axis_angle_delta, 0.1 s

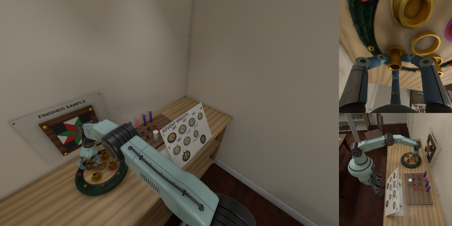R 679 179 71, 1 30 -95, -96 27 7, 30, tips 0 -23 146, 18 12 145, -21 12 147. Base. Camera 30 148 782, 56 -57 -60, -71 -70 0

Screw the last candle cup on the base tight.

position: 0.1 -0.1 0.0; rotation: 0.03 -0.34 0.94 5.4; gripper: 2.9; thumb: 0.0 0.1 0.0; index: -0.1 -0.2 0.0; middle: 0.0 0.0 0.0
base: 0.0 0.0 0.0
